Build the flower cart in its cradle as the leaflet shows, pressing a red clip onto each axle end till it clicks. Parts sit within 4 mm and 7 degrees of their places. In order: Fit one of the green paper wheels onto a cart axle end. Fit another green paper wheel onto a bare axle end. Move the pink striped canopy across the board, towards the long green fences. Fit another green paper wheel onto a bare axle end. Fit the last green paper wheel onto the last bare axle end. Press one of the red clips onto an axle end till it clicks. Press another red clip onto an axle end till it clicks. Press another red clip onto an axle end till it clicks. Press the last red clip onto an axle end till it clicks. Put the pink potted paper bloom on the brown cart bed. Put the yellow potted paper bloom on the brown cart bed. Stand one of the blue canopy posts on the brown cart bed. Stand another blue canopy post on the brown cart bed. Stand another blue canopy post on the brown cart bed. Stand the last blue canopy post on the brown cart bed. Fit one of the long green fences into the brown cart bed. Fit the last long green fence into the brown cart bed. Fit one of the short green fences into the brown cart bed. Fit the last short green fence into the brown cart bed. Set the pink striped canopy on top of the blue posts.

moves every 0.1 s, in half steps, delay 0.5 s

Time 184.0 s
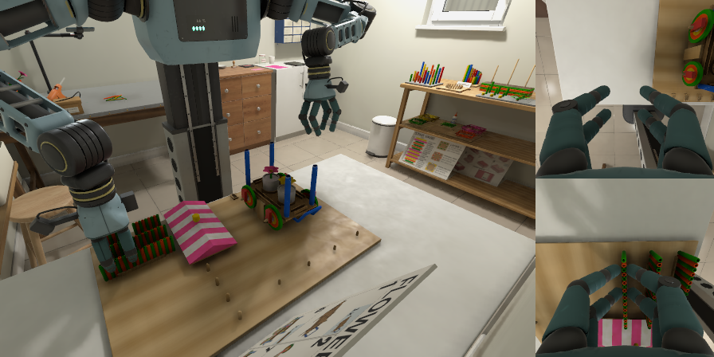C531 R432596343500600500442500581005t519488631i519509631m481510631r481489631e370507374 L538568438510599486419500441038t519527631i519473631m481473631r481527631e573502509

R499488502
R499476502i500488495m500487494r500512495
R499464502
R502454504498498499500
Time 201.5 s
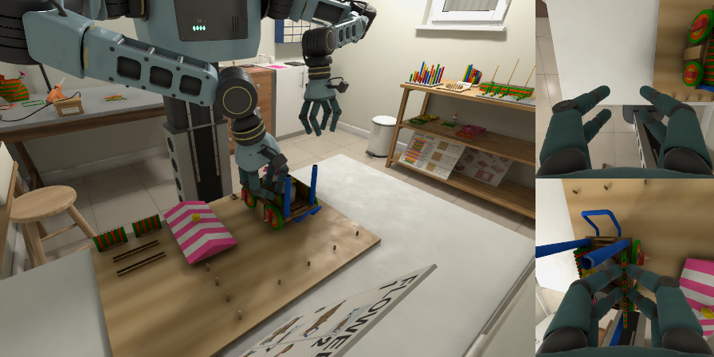C531 R501580376524595518423530444001t519491630i519508631m481509631r481491631e416501357 L538568438510599486419499441038t519527631i519473631m481473631r481527631e573502509

R501502503490500513500
R508502507485500519500
R508502509482500524500
R509502508483500522500
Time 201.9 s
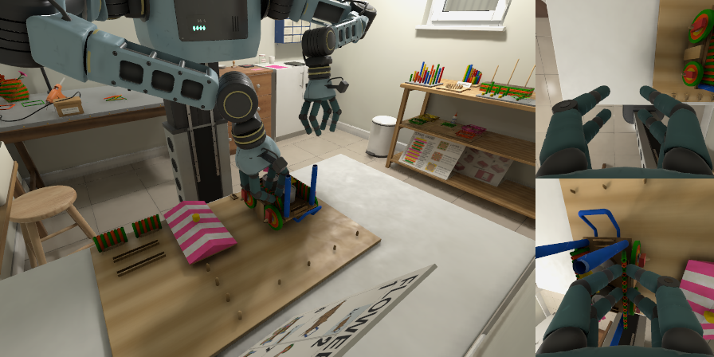C531 R501581376525595518423530444001t519491630i519508631m481509631r481491631e416502357 L538568438510599486419499441038t519527631i519473631m481473631r481527631e573502509

R508502507486500517500
R504502505491500511500
hold
hold
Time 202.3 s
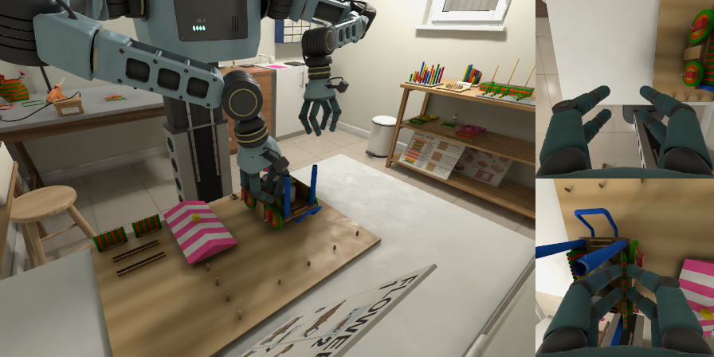C531 R501582376520597514422525443001t519491630i519508631m481509631r481491631e419501357 L538568438510599486419500441038t519527631i519473631m481473631r481527631e573502509

hold
hold
R499498502504500493500t500503499i500493497m500494497r500506497
R498496503509500489500t500501500i500499500m500501500r500501500
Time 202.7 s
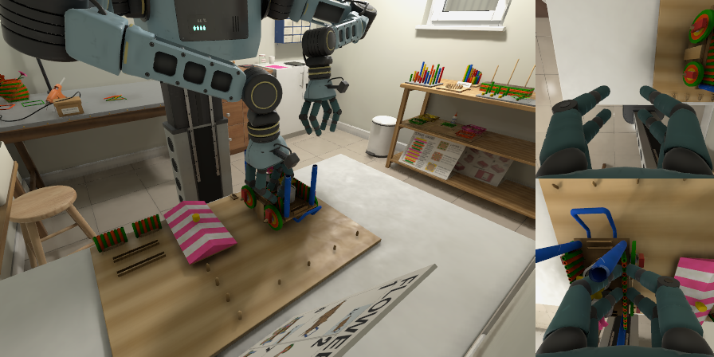C531 R502582377510599507420513441001t519491630i519508631m481509631r481491631e427500358 L538568438510599486419499441038t519527631i519473631m481473631r481527631e573502509

R500496504512500484500t500498500i500502500m500502500r500498500
R500494504513500482500t500496500i500504500m500504500r500496500
R502494504514500480500
R501494503513500482500
R499494502512500484500i500503500m500503500r500498500
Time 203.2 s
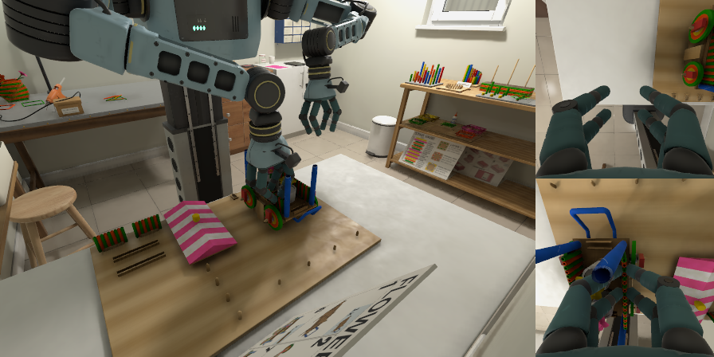C531 R502582377509599506420511441002t519491630i519509631m481509631r481491631e427500358 L538568438510599486419499441038t519527631i519473631m481473631r481527631e573502509

R497492501509500489500t500499500m500502500r500498500
R497484498
R492472498502498497500
R473454494497490498500
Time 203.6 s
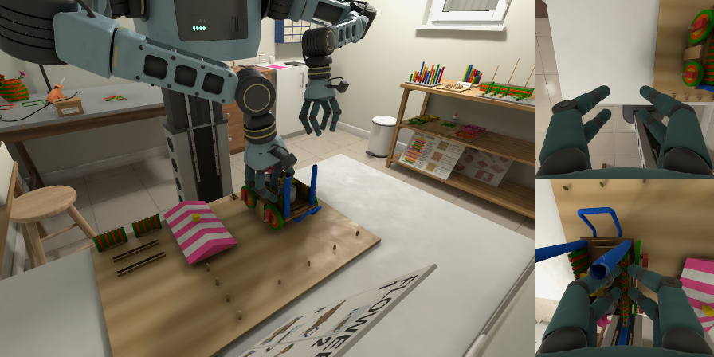C531 R503582377518598512421522442008t519487630i519512631m481512631r481488631e423501358 L538568438510599486419499441038t519527631i519473631m481473631r481527631e573502509

R449444492491476500500
R410460488482450499500e430462494
R373488488475426500500
R348514487471406502500
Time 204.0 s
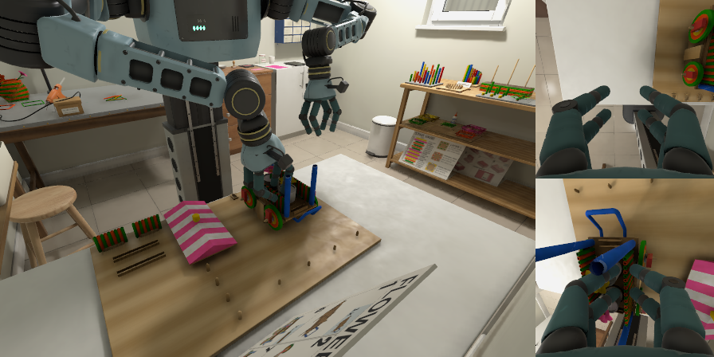C531 R503580377524595518423530444012t519486631i519514631m481515631r481486631e418502357 L538568438510599486419499441038t519527631i519473631m481473631r481527631e573502509

R336526489470398504500
R333530490471394506500
R333532490472392509500
R333532490475390511500
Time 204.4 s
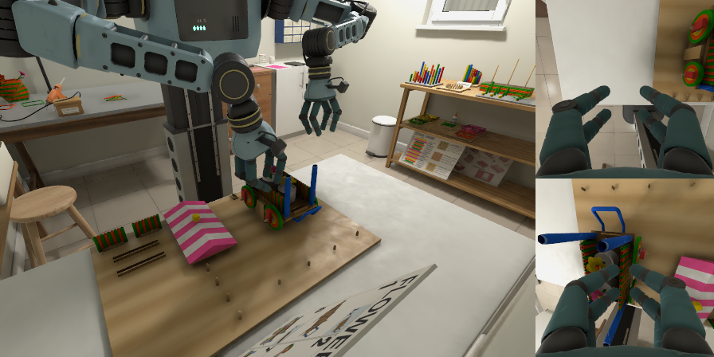C531 R497573376524596516429528435013t519486631i519515631m481515631r481485631e412498356 L538568438509599486419499441038t519527631i519473631m481473631r481527631e573502509

R333534490479390513500
R335536491480392514500
R345538492482400515500
R380544496488422514500
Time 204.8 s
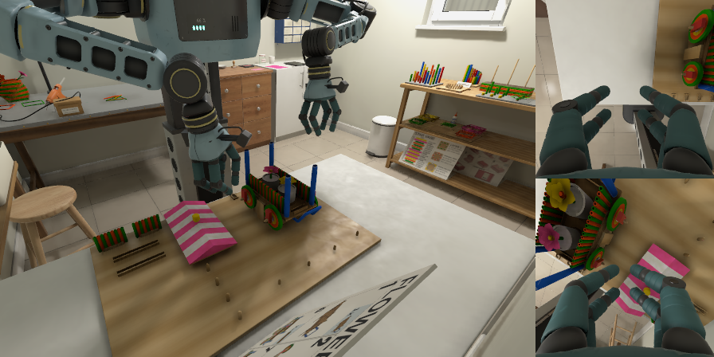C531 R474576374516598511470515406013t519486631i519515631m481515631r481485631e394495358 L538568438509599486419499441038t519527631i519473631m481473631r481527631e573502510

R420548498492448509500
R459542500
R481528501498488503500
R493514500
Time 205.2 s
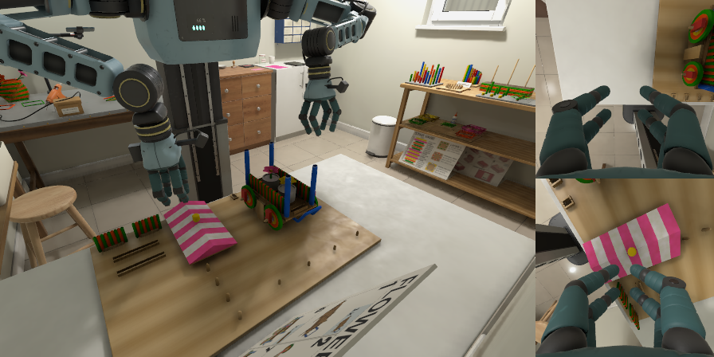C531 R449581372507600504526502403013t519486631i519515631m481515631r481485631e376493366 L538568438509599486419499441038t519527631i519473631m481473631r481527631e573502509

hold
hold
hold
hold
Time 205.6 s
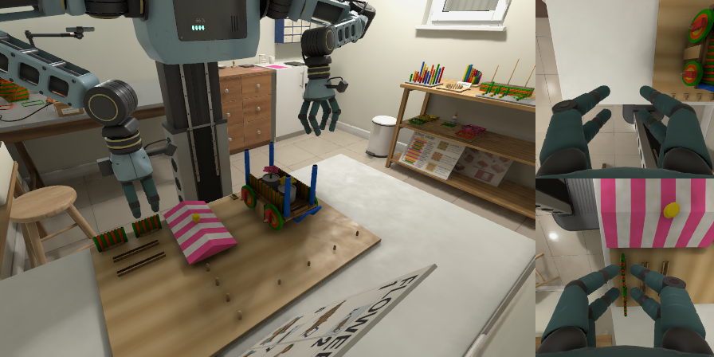C531 R433588371501600500557499418013t519486631i519515631m481515631r481485631e367493373 L538568438510599486419500441038t519527631i519473631m481473631r481527631e573502509

hold
hold
hold
hold
